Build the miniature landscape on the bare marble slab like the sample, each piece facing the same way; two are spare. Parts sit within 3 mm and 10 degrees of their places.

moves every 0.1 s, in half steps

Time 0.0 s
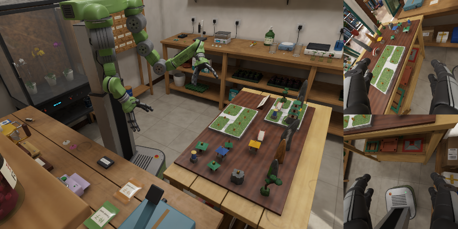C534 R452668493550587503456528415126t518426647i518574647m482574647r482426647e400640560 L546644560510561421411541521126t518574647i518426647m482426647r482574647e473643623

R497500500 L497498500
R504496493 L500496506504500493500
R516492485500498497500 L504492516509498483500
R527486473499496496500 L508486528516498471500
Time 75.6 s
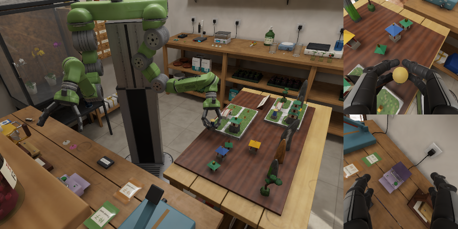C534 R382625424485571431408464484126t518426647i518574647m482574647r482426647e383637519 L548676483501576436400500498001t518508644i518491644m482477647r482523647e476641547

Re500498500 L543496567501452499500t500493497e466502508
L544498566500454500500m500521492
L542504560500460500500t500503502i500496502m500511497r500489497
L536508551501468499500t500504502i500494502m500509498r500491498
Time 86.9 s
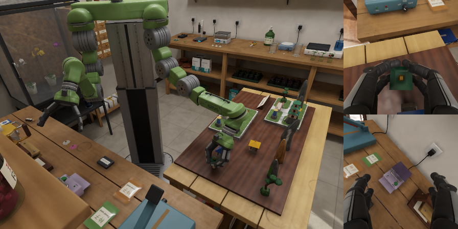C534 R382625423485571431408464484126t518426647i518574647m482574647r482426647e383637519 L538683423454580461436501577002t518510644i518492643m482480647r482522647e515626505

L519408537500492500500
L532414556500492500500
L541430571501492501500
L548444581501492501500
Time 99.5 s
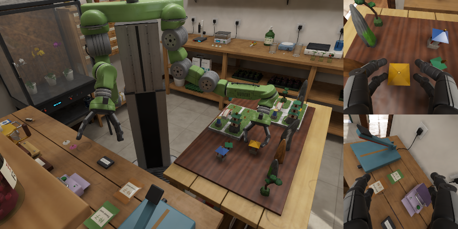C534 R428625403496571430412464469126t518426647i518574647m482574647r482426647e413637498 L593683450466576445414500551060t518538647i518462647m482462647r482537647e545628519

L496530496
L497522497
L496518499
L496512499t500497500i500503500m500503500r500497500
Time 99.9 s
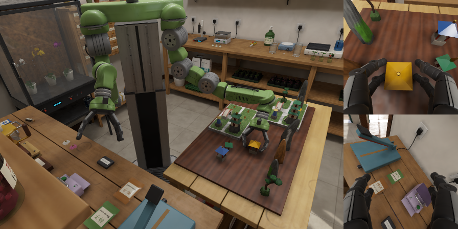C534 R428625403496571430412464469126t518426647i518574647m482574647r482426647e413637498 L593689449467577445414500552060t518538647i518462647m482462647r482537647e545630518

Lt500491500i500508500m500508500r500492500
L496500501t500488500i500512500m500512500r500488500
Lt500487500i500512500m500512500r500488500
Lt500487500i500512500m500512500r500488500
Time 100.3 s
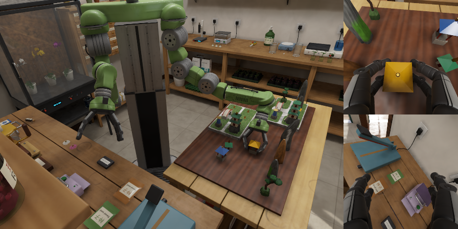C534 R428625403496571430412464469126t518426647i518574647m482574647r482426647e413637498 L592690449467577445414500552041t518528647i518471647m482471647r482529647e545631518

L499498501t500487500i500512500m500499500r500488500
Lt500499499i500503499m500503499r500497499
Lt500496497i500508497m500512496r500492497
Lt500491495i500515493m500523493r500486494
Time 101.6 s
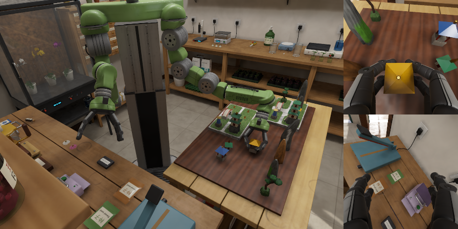C534 R428625403496571430412464469126t518426647i518574647m482574647r482426647e413637498 L593688449467577445414500551018t518516644i518483644m482475646r482521646e544630518

R496498501 L507442510500502500500
L518422519t500492498i500511497
L539428537500504500500
L559444555
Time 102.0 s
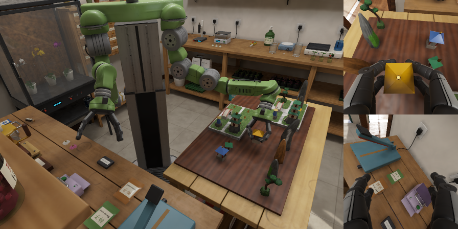C534 R427625403496571430412464469126t518426647i518574647m482574647r482426647e413637498 L597675453467577445415501553018t518516645i518482645m482475646r482521646e547624520

L571466565500504500500
L574488570500504500500
L567498577500504500500
Re501498499 L551502587500504500500e548482529
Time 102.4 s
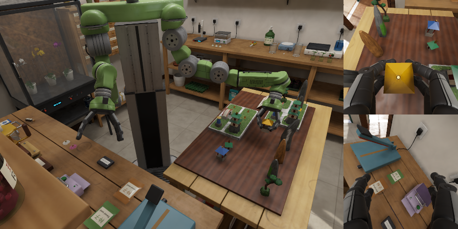C534 R428625403496571430412464469126t518426647i518574647m482574647r482426647e413637498 L613671468465576446417500555018t518516645i518482645m482475646r482521646e560616524

L514502592501504499500
L476504593501504499500
L441502583500504500500
L420504570500504500500
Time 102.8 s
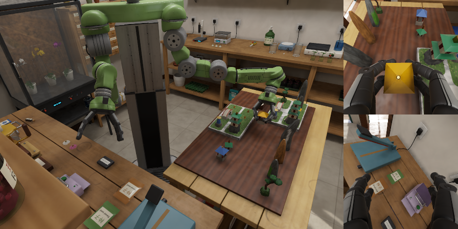C534 R428625403496571430412464469126t518426647i518574647m482574647r482426647e413637498 L610672487463576447418501557018t518516645i518482645m482475646r482521646e556618532

L414506558500504500500
L417510553501504501500
L430516543501504501500
L446522533t500493498m500522492r500480492
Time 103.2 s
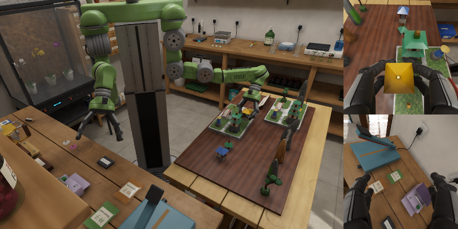C534 R427625403496571430412464469126t518426647i518574647m482574647r482426647e413637498 L594674499463577448419501559018t518516645i518482645m482475646r482521646e540622537

L463524522
Re500498500 L479524512e486520503
L491514506
hold
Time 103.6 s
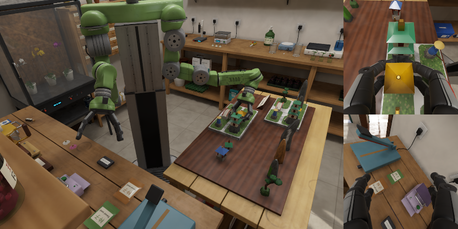C534 R428625403496571430412464469126t518426647i518574647m482574647r482426647e413637498 L589680502462577448420500559018t518517645i518482645m482475646r482521646e535626539

hold
L496496501
hold
hold
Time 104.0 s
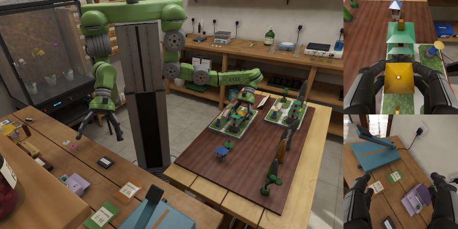C534 R428625403496571430412464469126t518426647i518574647m482574647r482426647e413637498 L588679502462577448420500560018t518517645i518482645m482475646r482521646e535626539

L496502501500502500500
L496504501
L499506501
L499508501
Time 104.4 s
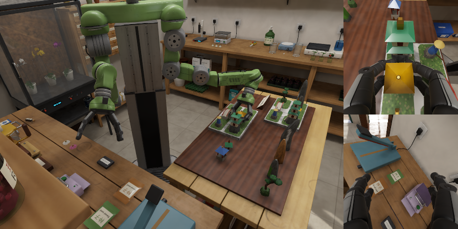C534 R428625403496571430412464469126t518426647i518574647m482574647r482426647e413637498 L588681502461577449420500560018t518517645i518482645m482475646r482521646e536626538

L496510501
L496510501499500499500
L499508501
L499498501i500510497m500522492
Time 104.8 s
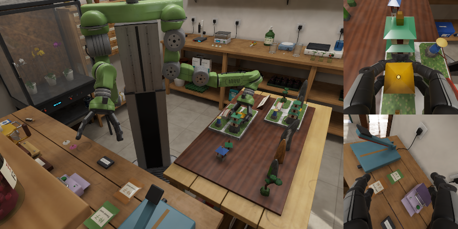C534 R427625403496571430412464469126t518426647i518574647m482574647r482426647e413637498 L588682501462577448420501560017t518517645i518483645m482475646r482521646e535628539

hold
hold
hold
hold
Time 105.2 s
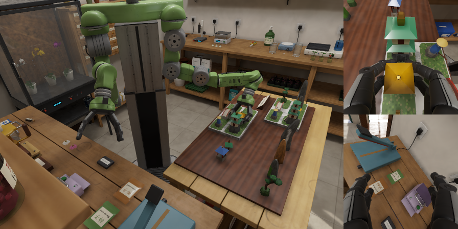C534 R428625403496571430412464469126t518426647i518574647m482574647r482426647e413637498 L588682501462577448420501560017t518517645i518483645m482475646r482521646e535627538

hold
L497498503
L497496503t500494499i500509498r500479492
L499494501
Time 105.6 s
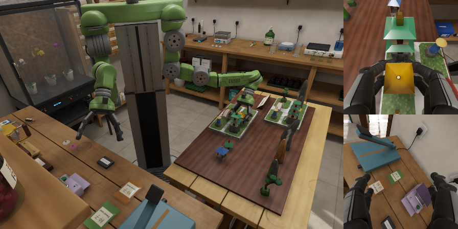C534 R428625403496571430412464469126t518426647i518574647m482574647r482426647e413637498 L588682502462577448420501560018t518517645i518483645m482475646r482521646e535627539

L499492501
L499492504
hold
L499500501
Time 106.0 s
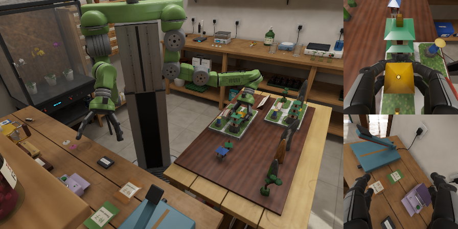C534 R428625403496571430412464469126t518426647i518574647m482574647r482426647e413637498 L588681502462577448420501560018t518517646i518483645m482475646r482521646e535627539

L499504501
L499504501
L499504501
L499506501
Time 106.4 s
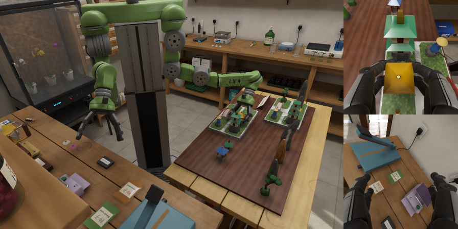C534 R428625403496571430412464469126t518426647i518574647m482574647r482426647e413637498 L588682502462577448420501560018t518517646i518483645m482475646r482521646e536627539

L497508503
L496508501
L497508500
L497508500
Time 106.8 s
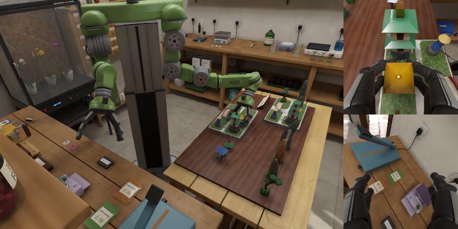C534 R428625403496571430412464469126t518426647i518574647m482574647r482426647e413637498 L589685502462577448420501560018t518517646i518483645m482475646r482521646e536629539

hold
hold
Li499509497r499481492
L497500500t500497499i500504499m500511497r500491497
Lt500501500i500500501m500500501r500500501
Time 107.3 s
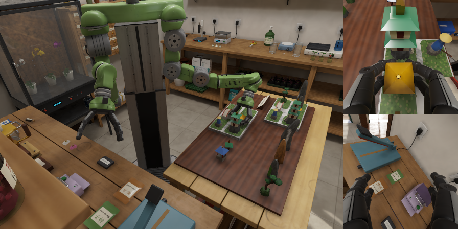C534 R428625403496571430412464469126t518426647i518574647m482574647r482426647e413637498 L589686502462577449420501560019t518517646i518482646m482474646r482521646e536629539

L496498501i500499500m500499500r500501500
Lt500501500i500499500m500499500r500501500
Lt500502500i500499499m500499500r500502500
Lt500503500i500497500m500498500r500503500
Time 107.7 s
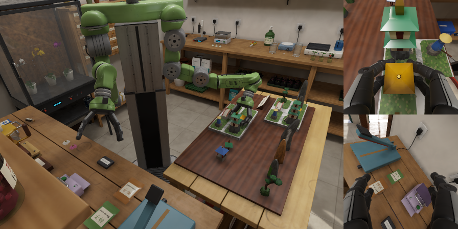C534 R428625403496571430412464469126t518426647i518574647m482574647r482426647e413637498 L588685502462577448420501560024t518520646i518480646m482472646r482524646e535629539

Lt500512500i500488500m500490500r500509500
Lt500517500i500480500m500485500r500514500
Lm500489500
L499498501t500507500i500492500m500495500
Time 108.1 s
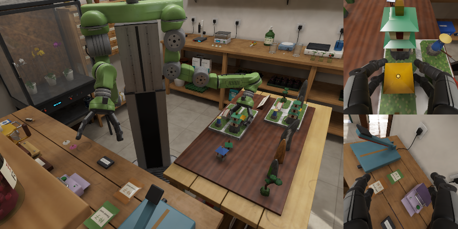C534 R428625403496571430412464469126t518426647i518574647m482574647r482426647e413637498 L588685502462577448420501560059t518537646i518462646m482459646r482536646e535629539

Lm500501500
Lm500503500
hold
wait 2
Re497490508 L500490503
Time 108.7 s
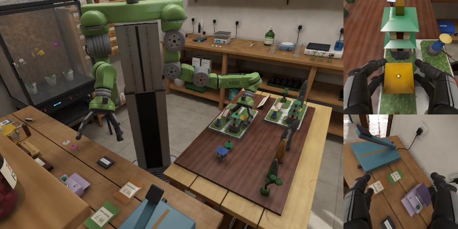C534 R428625403496571430412464469126t518426647i518574647m482574647r482426647e413637498 L588685502462577448420501560060t518538646i518461646m482462646r482538646e535629539

L501478504
L501468507
L501458510
L504430510
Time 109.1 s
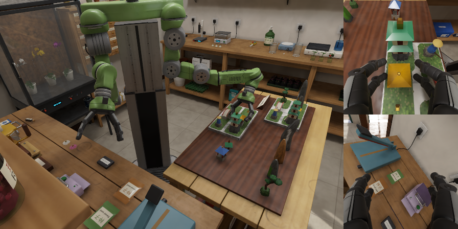C534 R428625403496571430412464469126t518426647i518574647m482574647r482426647e413635499 L589677503462577448420501560060t518538646i518461646m482462646r482538646e536624539

L506408509
L506400492501496501500
L506408469501492501500
L509436435500488500500
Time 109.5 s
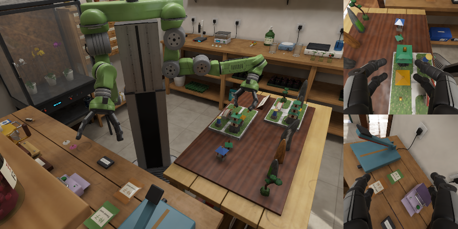C534 R428625403496571430412464469126t518426647i518574647m482574647r482426647e413635499 L591658499464577448418501557060t518538646i518461646m482462646r482538646e537612538

Re500498500 L511462405500486500500e506506472
L511482394500482500500
L511494391500480500500
L511498391500480500500
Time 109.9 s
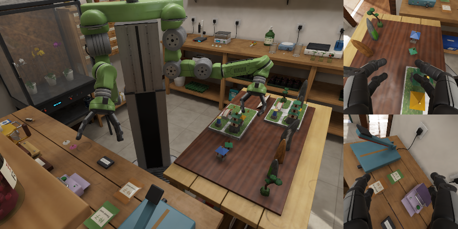C534 R428625403496571430412464469126t518426647i518574647m482574647r482426647e413635499 L595655475471578444411499546060t518538646i518461646m482462646r482538646e538614531

L511502391499480499500
L511504391500480497500
L511504391500478497500
L511506391500478497500
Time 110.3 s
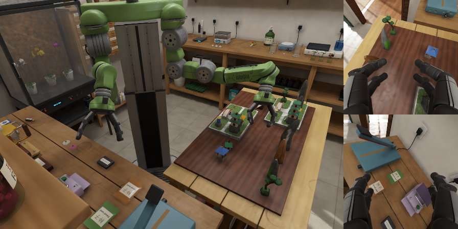C534 R428625403496571430412464469126t518426647i518574647m482574647r482426647e412635499 L598655451479578442405499532060t518538646i518461646m482462646r482538646e541615522

L511508391500478497500
L511512391501478499500
L511518394501480499500
L510526401500480497500
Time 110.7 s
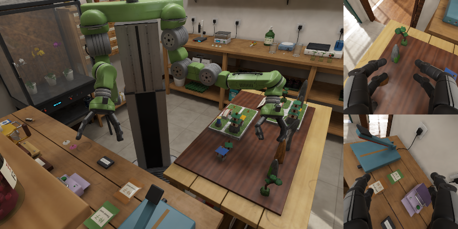C534 R428625403496571430412464469126t518426647i518574647m482574647r482426647e412635499 L601659428488580441402498518060t518538646i518461646m482462646r482538646e545614511

L508534411500482497500
L508540431500486497500
L505544451500488497500
L502542473499492499500
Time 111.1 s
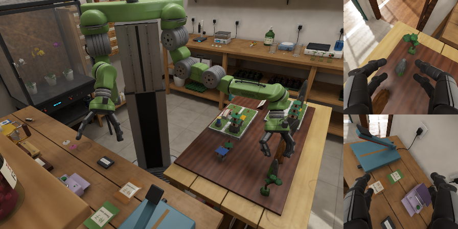C534 R428625403496571430412464469126t518426647i518574647m482574647r482426647e412635499 L603668413494580440400499509060t518538646i518461646m482462646r482538646e548613502

L499534490499494499500
L499518501
L497506503
hold
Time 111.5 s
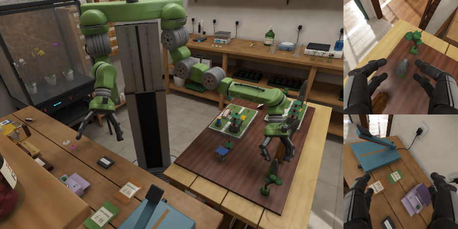C534 R428625403496571430412464469126t518426647i518574647m482574647r482426647e412635499 L603672413495580440400499507060t518538646i518461646m482462646r482538646e547615501

hold
L496510496500500497500
L493526490
L493536484
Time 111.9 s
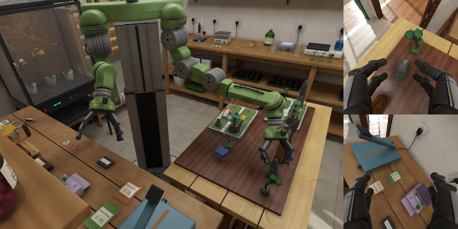C534 R428625403496571430412464469126t518426647i518574647m482574647r482426647e412635499 L603675411496580440400500507060t518538646i518461646m482462646r482538646e547616500

L495536483
L496530487
L497522494t500498500i500503500m500503500r500497500
L497512497t500492500i500508500m500508500r500492500
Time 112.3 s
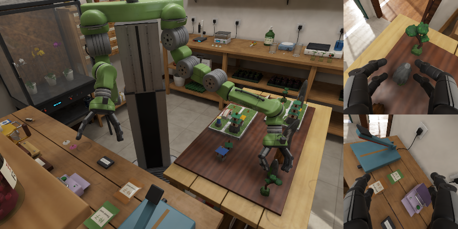C534 R428625403496571430412464469126t518426647i518574647m482574647r482426647e412635499 L603682408496580440400500507059t518537646i518462646m482462646r482537646e549616497

L499504499t500488500i500512500m500512500r500488500
Lt500489500i500512500m500512500r500489500
Lt500489500i500512500m500512500r500489500
Lt500489500i500512500m500512500
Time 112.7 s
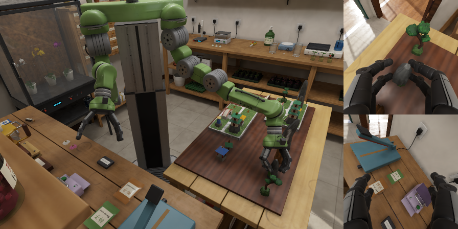C534 R428625403496571430412464469126t518426647i518574647m482574647r482426647e412635499 L603683408496580440400500507028t518522646i518477647m482476647r482526647e549616497

Lt500489500i500512500m500499500r500502500
Lt500501500i500502499m500505498r500495499
Lt500500498i500505497m500512496r500488496
Lt500496496i500510494m500518493r500481494
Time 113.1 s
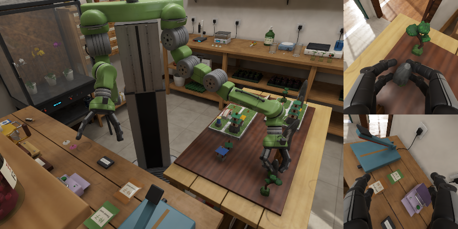C534 R428625403496571430412464469126t518426647i518574647m482574647r482426647e412635499 L603683408496580440400500507015t518517645i518486645m482477647r482525646e549616497

Lt500493496i500511495m500519493r500481493
Lt500495498i500507497r500481494
Li500502499
L497494503
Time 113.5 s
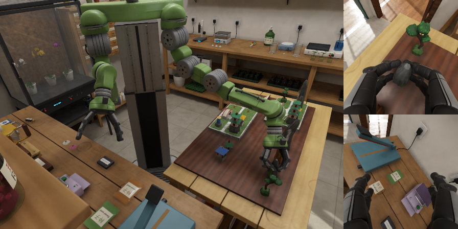C534 R428625403496571430412464469126t518426647i518574647m482574647r482426647e412635499 L603683408496580440400500507002t518512643i518493641m482478646r482525646e549616497

L497490503
L497486503
L497476503
L497462506
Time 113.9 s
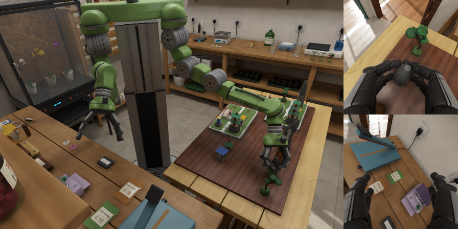C534 R428625403496571430412464469126t518426647i518574647m482574647r482426647e412635499 L603680408496580440400500507001t518511642i518494641m482478646r482525646e548616497

L497436520
L497420540500502500500
L498424566e485504539
L497436586500502500500
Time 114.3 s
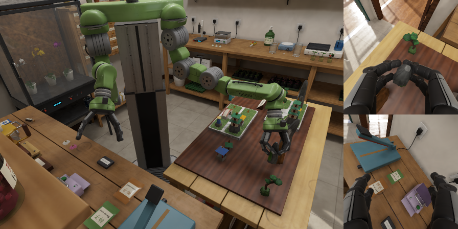C534 R428625403496571430412464469126t518426647i518574647m482574647r482426647e412635499 L603665418496580440400501507001t518511642i518494641m482478646r482525646e545616503

L497452600
L500464606501504501500
L500476609
L500480609500504500500
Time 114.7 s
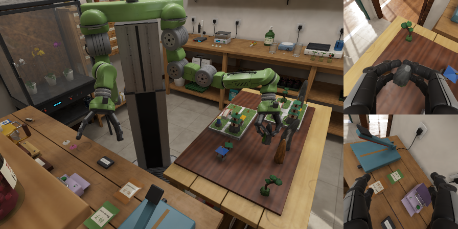C534 R428625403496571430412464469126t518426647i518574647m482574647r482426647e412635499 L603658438496580440400501509001t518511642i518494641m482478646r482525646e540618516

L499484610
L499484610501504501500
L497486612
L500486612501504501500
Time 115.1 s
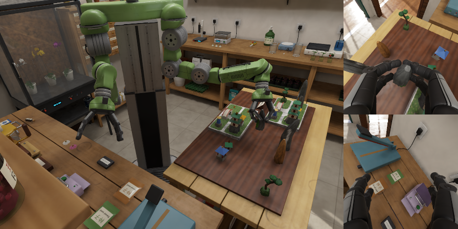C534 R428625403496571430412464469126t518426647i518574647m482574647r482426647e412635499 L602655461495580440401501510001t518511642i518494641m482478646r482525646e535619527

L499486610e488498539
L499488610e491498537
Re501502496 L500492612501504501500e492496535
L499496613
